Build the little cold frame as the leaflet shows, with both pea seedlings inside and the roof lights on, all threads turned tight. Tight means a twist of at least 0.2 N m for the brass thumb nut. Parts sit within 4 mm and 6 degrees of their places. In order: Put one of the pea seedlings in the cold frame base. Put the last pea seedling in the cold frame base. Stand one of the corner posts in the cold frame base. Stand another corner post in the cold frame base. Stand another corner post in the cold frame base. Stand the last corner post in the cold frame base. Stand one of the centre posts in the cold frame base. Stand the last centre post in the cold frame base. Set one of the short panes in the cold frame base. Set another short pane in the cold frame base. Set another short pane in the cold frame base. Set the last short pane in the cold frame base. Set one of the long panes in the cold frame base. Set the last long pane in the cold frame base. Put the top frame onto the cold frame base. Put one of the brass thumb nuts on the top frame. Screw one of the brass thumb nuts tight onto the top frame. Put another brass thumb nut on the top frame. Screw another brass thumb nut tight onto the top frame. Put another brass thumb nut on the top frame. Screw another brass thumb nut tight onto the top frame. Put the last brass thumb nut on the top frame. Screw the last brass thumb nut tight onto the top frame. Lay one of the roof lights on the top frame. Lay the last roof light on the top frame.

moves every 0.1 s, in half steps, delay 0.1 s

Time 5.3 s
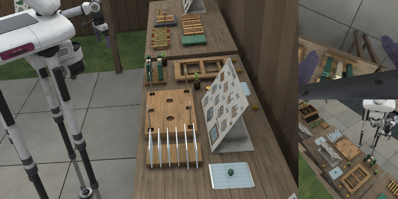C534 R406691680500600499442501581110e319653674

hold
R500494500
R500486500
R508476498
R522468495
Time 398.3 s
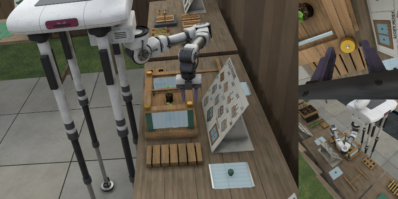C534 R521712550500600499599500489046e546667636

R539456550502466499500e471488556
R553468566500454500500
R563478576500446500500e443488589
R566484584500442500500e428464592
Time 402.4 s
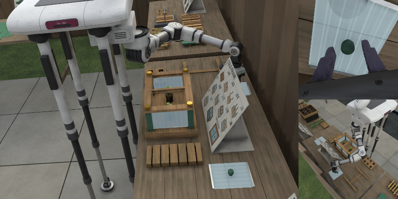C534 R590761639499600500456499590046e512682675

R500510500
R500504500
hold
hold
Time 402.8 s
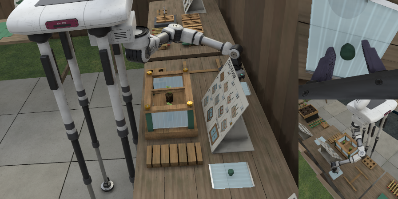C534 R591763639499600500456499590046e512682675

hold
R500500500500500500460
R500500500500500500460
R500500500500500500460
R500500500500500500461
hold
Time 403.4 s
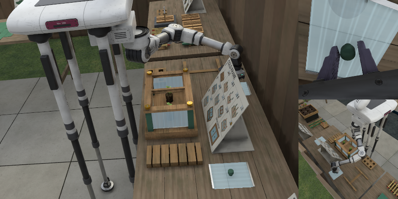C534 R591763639499600500456499590023e512682675

hold
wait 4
R500490500
R498478501
R497456504500496500500
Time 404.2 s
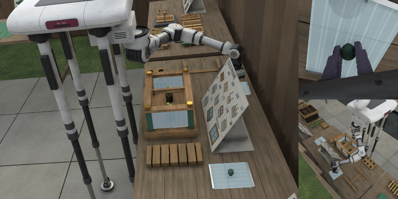C534 R590761639499600501456499590022e511681675

R494438505500488500500
R486434513500472500500e480476514
R477438522500456500500e467480520
R470448525498442501500e467476520
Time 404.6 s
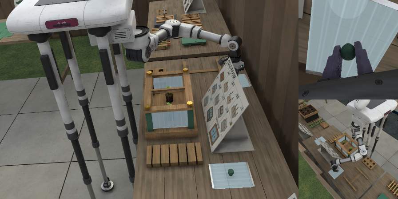C534 R588748641499600501440499580022e507676678

R466456527498434501500e461478521
R466460527498432501500
R465460525498432501500
R464462522500432500500
